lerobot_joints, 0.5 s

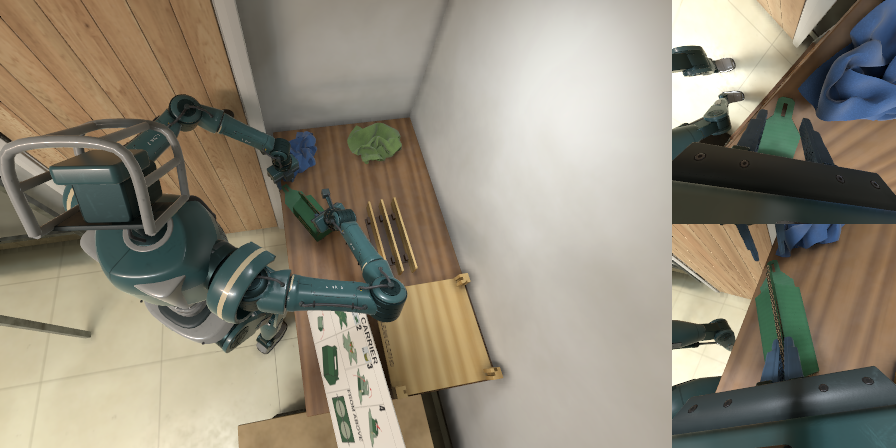R joints 83 66 -111 116 -89 34 -27, 411 -184 106, 20 54 -81, 94 -35 0, 4. L joints 91 4 -124 73 -77 59 -46, 485 17 53, -1 2 -100, 94 -35 -2, 46. Torso joints 427. Base. Camera -24 -460 1179, 37 18 -91, 51 -86 4
{"right_j1.pos": 82.7, "right_j2.pos": 66.4, "right_j3.pos": -110.7, "right_j4.pos": 116.0, "right_j5.pos": -88.7, "right_j6.pos": 33.7, "right_j7.pos": -27.4, "right_grip.pos": 3, "left_j1.pos": 91.1, "left_j2.pos": 4.5, "left_j3.pos": -124.2, "left_j4.pos": 73.2, "left_j5.pos": -77.5, "left_j6.pos": 59.1, "left_j7.pos": -46.0, "left_grip.pos": 42, "t1.pos": 427.2, "forward.pos": 0.0, "left.pos": 0.0, "turn_left.pos": 0.0}

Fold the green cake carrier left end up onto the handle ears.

{"right_j1.pos": 82.7, "right_j2.pos": 66.4, "right_j3.pos": -110.7, "right_j4.pos": 116.0, "right_j5.pos": -88.5, "right_j6.pos": 33.8, "right_j7.pos": -27.4, "right_grip.pos": 0, "left_j1.pos": 85.7, "left_j2.pos": 2.3, "left_j3.pos": -125.6, "left_j4.pos": 67.9, "left_j5.pos": -79.3, "left_j6.pos": 56.6, "left_j7.pos": -47.1, "left_grip.pos": 42, "t1.pos": 427.3, "forward.pos": 0.1, "left.pos": 0.1, "turn_left.pos": 0.0}
